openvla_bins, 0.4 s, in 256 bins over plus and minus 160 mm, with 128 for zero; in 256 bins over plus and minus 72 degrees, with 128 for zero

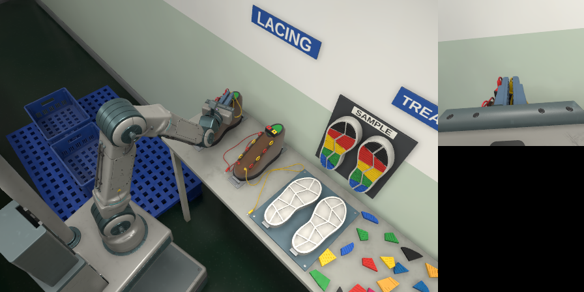R 40 -193 1204, 45 -72 53, 90 34 -28, 7. Camera 1034, 0 -61 -79

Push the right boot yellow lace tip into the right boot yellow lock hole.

127 128 128 128 128 128 50
